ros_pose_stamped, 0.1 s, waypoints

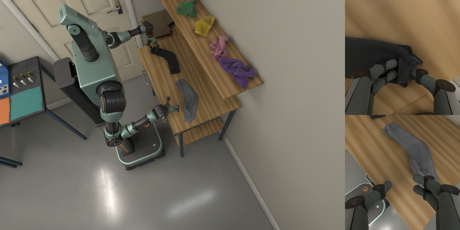R 379 -150 933, 46 41 -79, 78 -62 13, 39, tips 0 -29 146, 12 27 147, -12 28 147. L 459 531 819, 5 -5 -100, -72 70 -7, 22, tips 0 21 146, 12 -18 146, -12 -17 147. Base. Camera 206 -791 2148, 11 43 -90, 93 -37 -6
right_pose: {position: {x: 0.3790, y: -0.1496, z: 0.9332}, orientation: {x: -0.843, y: -0.429, z: -0.315, w: 0.085}}
right_gripper: {position: 0.0392}
right_thumb: {thumb_x: 0.0000, thumb_y: -0.0288, thumb_z: 0.1455}
right_index: {index_x: 0.0115, index_y: 0.0273, index_z: 0.1465}
right_middle: {middle_x: -0.0115, middle_y: 0.0277, middle_z: 0.1468}
left_pose: {position: {x: 0.4594, y: 0.5312, z: 0.8187}, orientation: {x: -0.389, y: 0.921, z: -0.032, w: 0.015}}
left_gripper: {position: 0.0219}
left_thumb: {thumb_x: 0.0000, thumb_y: 0.0213, thumb_z: 0.1459}
left_index: {index_x: 0.0115, index_y: -0.0180, index_z: 0.1464}
left_middle: {middle_x: -0.0115, middle_y: -0.0173, middle_z: 0.1469}
base: {forward: 0.0000, left: 0.0000, turn_left: 0.000}

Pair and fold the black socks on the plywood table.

right_pose: {position: {x: 0.3785, y: -0.1497, z: 0.9334}, orientation: {x: -0.843, y: -0.429, z: -0.315, w: 0.085}}
right_gripper: {position: 0.0396}
right_thumb: {thumb_x: 0.0000, thumb_y: -0.0286, thumb_z: 0.1455}
right_index: {index_x: 0.0115, index_y: 0.0277, index_z: 0.1465}
right_middle: {middle_x: -0.0115, middle_y: 0.0276, middle_z: 0.1464}
left_pose: {position: {x: 0.4613, y: 0.5286, z: 0.8155}, orientation: {x: -0.389, y: 0.920, z: -0.033, w: 0.013}}
left_gripper: {position: 0.0118}
left_thumb: {thumb_x: 0.0000, thumb_y: 0.0153, thumb_z: 0.1459}
left_index: {index_x: 0.0115, index_y: -0.0140, index_z: 0.1473}
left_middle: {middle_x: -0.0115, middle_y: -0.0113, middle_z: 0.1469}
base: {forward: -0.0001, left: 0.0000, turn_left: 0.000}
